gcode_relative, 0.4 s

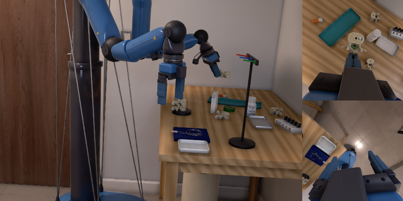R 594 -296 249, 0 0 -100, 0 -100 0, 94. L 396 447 201, 28 42 -86, 83 -56 0, 6. Base. Camera 1273 -1354 584, -56 78 -27, 80 59 5

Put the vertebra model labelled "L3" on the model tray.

T2 G91 G1 X33.2 Y80.8 Z-30.9 A-0.6 B0.3 C-1.9 S0.3
